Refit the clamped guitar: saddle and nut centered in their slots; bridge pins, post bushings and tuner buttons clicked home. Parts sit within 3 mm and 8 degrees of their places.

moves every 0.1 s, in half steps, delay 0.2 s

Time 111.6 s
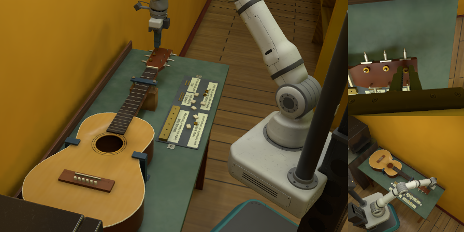C538 R492711632500600499523501597012e555618572

R500518500
hold
hold
R500508500
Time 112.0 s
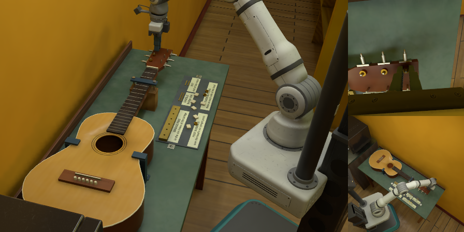C538 R492714632500600499523501597012e554619572

R500516500
R500524500
R500532500
R500540500
R500542500
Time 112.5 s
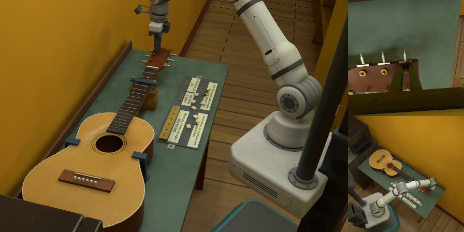C538 R492714632499600500523500597012e554619573

R500542500
R500538500
R500528500
R500516500
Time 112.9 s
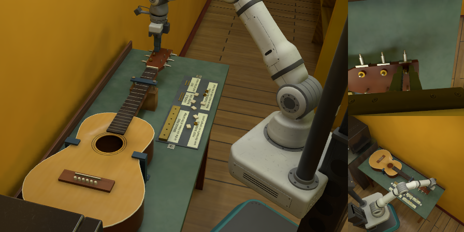C538 R492715632500600500523500597012e554620573

R500504500
R500494500
R500490500
hold
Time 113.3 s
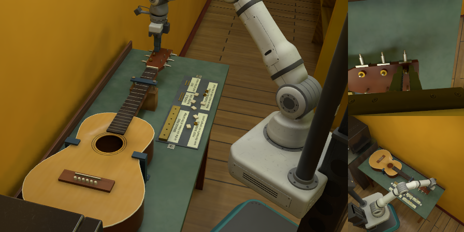C538 R492715632500600499523501597012e554619572

hold
hold
R502500499500500500510
R500500500500500500509
hold
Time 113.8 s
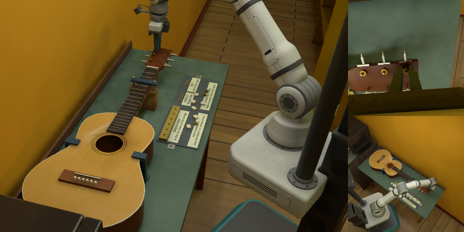C538 R492714632500600499523501597012e554619572

hold
R502494499
R502486499
R500484500501500502488
